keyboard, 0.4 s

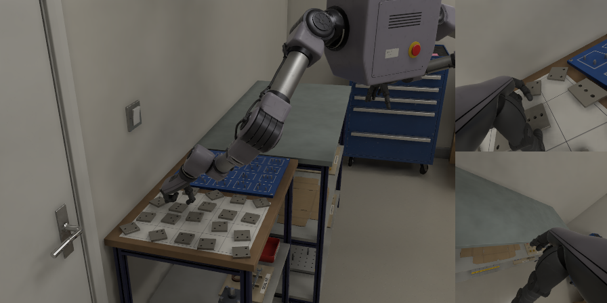R 634 613 1914, 0 100 0, -47 0 88, 96, tips 15 -12 123, 26 105 124, 5 106 125, -16 106 122, -40 102 103. L -186 784 1384, 6 99 15, 97 -2 -25, 37, tips 15 -11 115, 24 -82 116, 5 -43 74, -11 -40 66, -27 -38 59. Base. Camera 809, -1 40 92, 100 2 0

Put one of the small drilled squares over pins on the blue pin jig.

L> f9
